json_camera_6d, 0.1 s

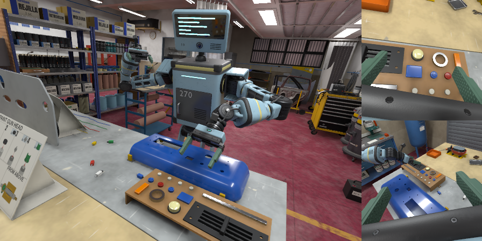R -223 -342 1010, 35 59 -72, -90 2 -43, 110. L 53 130 631, -54 74 -40, -79 -28 55, 110. Base. Camera 479, 8 -94 -33
{"right": {"position": [-0.223, -0.342, 1.010], "rotation": [0.239, -0.806, -0.542, -0.904, 0.018, -0.427], "gripper": 0.110}, "left": {"position": [0.053, 0.130, 0.631], "rotation": [-0.294, -0.610, -0.736, -0.789, -0.280, 0.547], "gripper": 0.110}, "base": [0.000, 0.000, 0.000]}

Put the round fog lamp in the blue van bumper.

{"right": {"position": [-0.223, -0.341, 1.010], "rotation": [0.239, -0.805, -0.542, -0.904, 0.019, -0.427], "gripper": 0.110}, "left": {"position": [0.058, 0.138, 0.633], "rotation": [-0.322, -0.593, -0.738, -0.791, -0.260, 0.554], "gripper": 0.110}, "base": [0.000, 0.000, 0.000]}
